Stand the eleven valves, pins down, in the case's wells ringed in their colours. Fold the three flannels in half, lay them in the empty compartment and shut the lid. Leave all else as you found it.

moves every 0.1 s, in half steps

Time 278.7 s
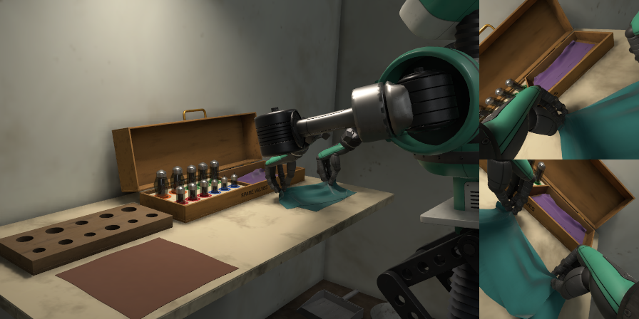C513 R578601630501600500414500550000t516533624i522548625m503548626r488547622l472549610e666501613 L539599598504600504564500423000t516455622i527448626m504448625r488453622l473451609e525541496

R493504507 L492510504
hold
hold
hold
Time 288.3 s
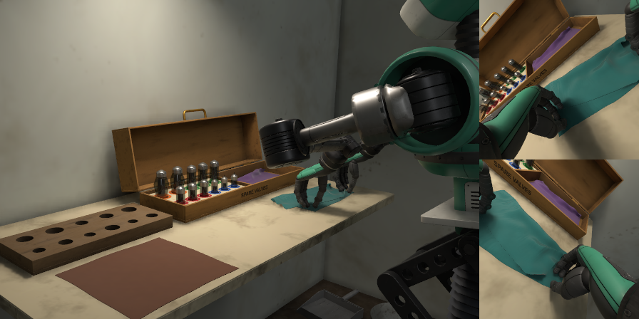C513 R593606627500600501420499560011t515531625i521557625m504557625r488553622l473558610e682508612 L559605583500600500574501433012t515464624i521429626m504448625r487446622l472446609e528547497

Ri500495500m500495500r500494499l500494499 Lm500505500r500505500l501506500
Ri500495500m500495500l500494500 L501500498t499496500m500504500r500505500l501504500
Ri500495499m500495500 Lt499496500
Ri500494499m500494500 Lt500496500
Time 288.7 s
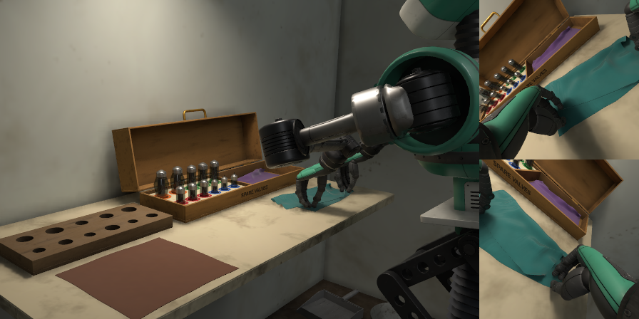C513 R593606627499600501420499560006t515530624i521551626m504551626r488547621l472550610e682508612 L559605583500600500574500433005t515460624i521430626m504453625r487452622l473451609e527547497

Rt500505499i500498499m500499499 Lt500496500m500501500
Rt501513497i500495498m500498498l500499500 Lt500495500
Rt502519494i499493497m501496497 Lt500495500
Rt502517494i499492497 Lt500495499
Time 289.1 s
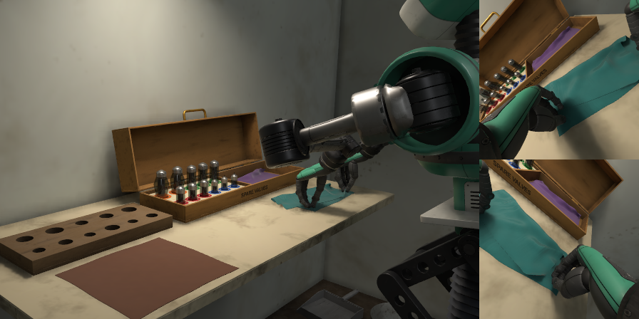C513 R593606627499600501420499560000t515538623i521547624m504548624r488547621l472549610e682508612 L559605583500600500574500433002t515457625i521430626m503452626r487453622l473451609e527547497

Rm500497499 Lt500493497i500506499m501504498r500496500l500495500
Lt501487494i500510498m501505497
Rt502513496i499492497r500504500l500502500 Lt501483492i499512497m501507497
Rm500499499l500504500 Ll500499500
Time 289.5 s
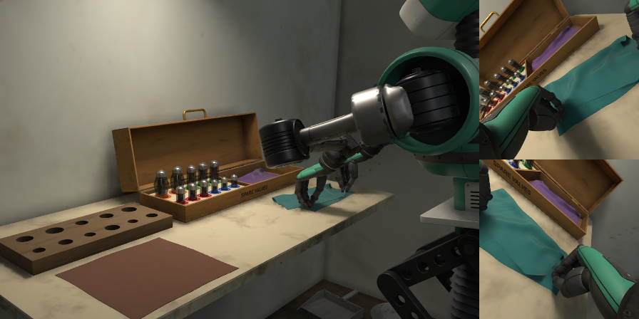C513 R593606627499600501420499560000t515540622i521548625m504547624r488548621l472549609e682508612 L559605583500600500574500433000t517448621i521437625m504455624r487449622l473447609e527547497

Rt502515495i499491496m500498499 Lt500489495i500506498m500504498
R497494500t503522491i498488494m501496498 L499494502t502481489i500512496m501506496
R496490502t502513495i499493497m501498499 L498490503t503478487i500514495m501506496
Rt501503499i499497499m500501500 Lt503480487i499514495
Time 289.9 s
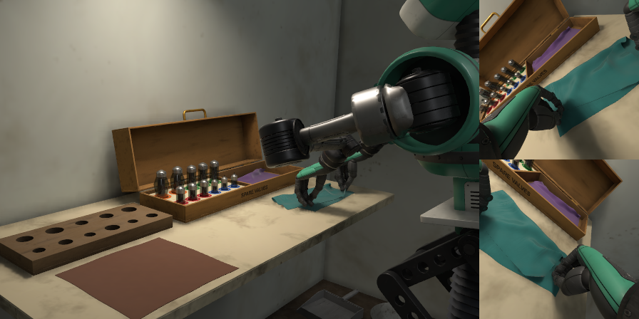C513 R592605628499600501420499560000t514542622i521549625m505548624r488551621l472553610e682508612 L559604583500600500574500433000t516443619i522437625m504460621r487449622l473447609e527546497

Rt501497501i501500500m499502501
Rt500497500 Lt503483489
Lt499516504i500507500m499493501r500495500l500495500
Ri500501500 Lt499520506
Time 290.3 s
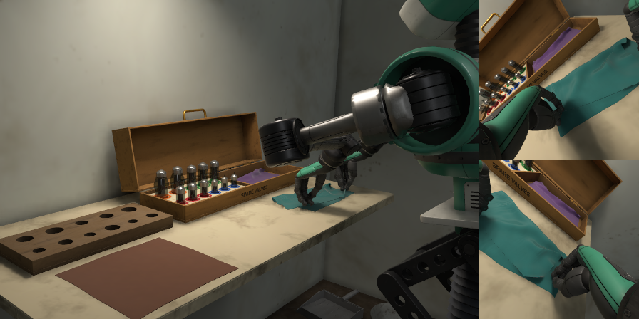C513 R592605628499600501420499560000t514538623i522548625m504549625r488551621l472553610e682508612 L559604583500600500574500433000t515443619i521437625m505460621r487448622l473446609e527546497

Lt498522506m499492502
Lt496524504i499505500m500490503
R500498500 Lt495523503m500490504
L500498500t495522501m500492503
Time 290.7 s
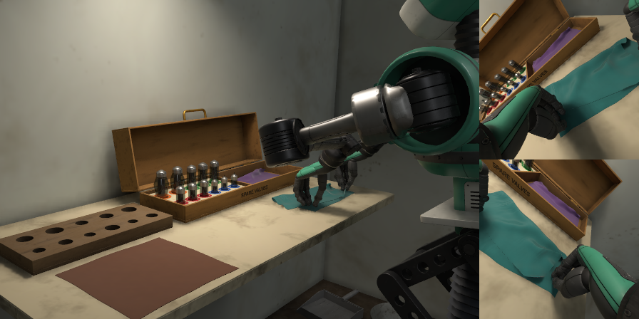C513 R592605628499600501420499560000t514537623i521547624m504549625r488551621l472553610e682508612 L559604583500600500574500433006t514468625i521444625m504450623r487444622l473442609e527546497

Rt501502500 Lt496521499
hold
Ri500502501
hold
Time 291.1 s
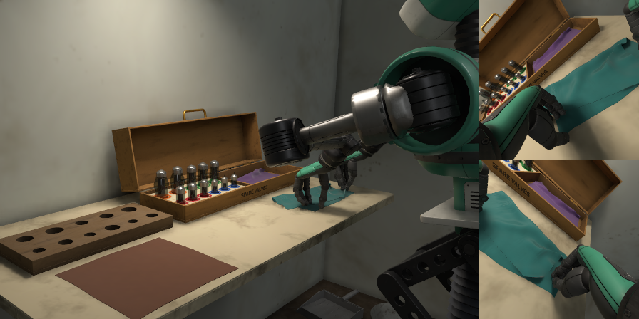C513 R592604628499600501420499560000t514537623i521547625m504549625r488551621l472553610e682507612 L559604583500600500574500433032t509491624i521445625m504445625r487444622l473442609e527546497

Ri500501500 Li500499500
Rt502508498i499497498m501498499
Rt503520492i499490495m501495497
Rt497481501i500507502m500507500r500505500l500506500
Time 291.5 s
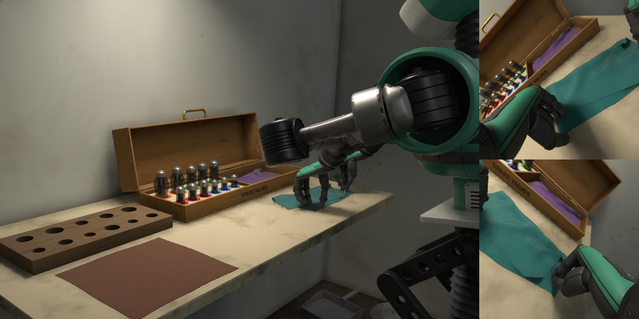C513 R592604628499600501420499560000t513540623i521546624m504548624r488551621l472553610e682507612 L559604583500600500574500433033t509492624i521444625m504445625r487444622l473442609e527546497

Rt497473502i500507502
Rt497471502l500504500
Rt497478500i500507502
Ri500507501
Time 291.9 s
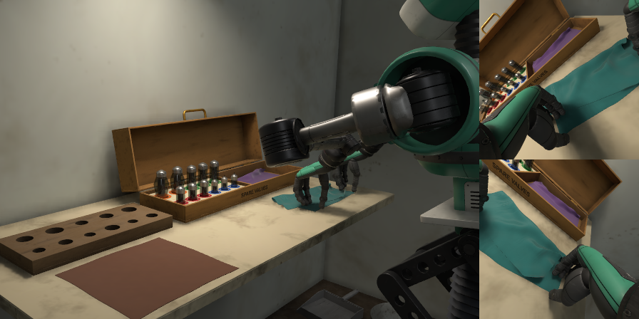C513 R592604628499600501420499560030t510510625i521554627m504556625r488556621l472558610e682507612 L559604583500600500574500433033t509492624i521444625m504445625r487444622l473442609e527546497

Rt499493499i500507501
Ri501507501
Ri501507501
Ri501507501
